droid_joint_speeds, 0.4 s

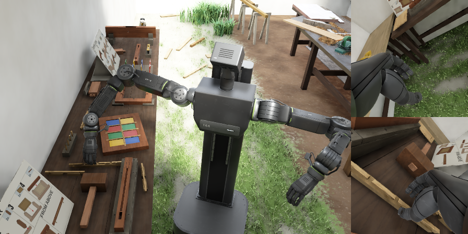R joints 39 105 -73 90 146 -35 -70, 358 -567 43, 0 -1 -100, 92 39 0, 31, tips 12 17 104, 17 61 106, 3 61 105, -11 62 102, -23 63 92. L joints 130 100 -124 119 104 -65 -28, 398 364 154, 0 0 -100, -70 72 0, 39, tips 13 -14 105, 18 -65 105, 3 -65 105, -10 -66 102, -23 -68 92. Torso joints 622. Base. Camera 1336 157 1076, -79 -25 -55, -31 95 2

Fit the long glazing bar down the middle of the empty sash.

[0.01, 0.00, -0.01, 0.01, 0.01, -0.01, -0.01, 0.61, 0.000, 0.000, 0.000, 0.000, 0.000, 0.000, 0.000, 0.000, 0.000, 0.000, 0.000, 0.000, 0.000, 0.000, 0.000, 0.00, 0.00, 0.00, 0.00, 0.00, 0.00, 0.00, 0.51, 0.000, 0.000, 0.000, 0.000, 0.000, 0.000, 0.000, 0.000, 0.000, 0.000, 0.000, 0.000, 0.000, 0.000, 0.000, 0.000, 0.000, 0.000, 0.000]
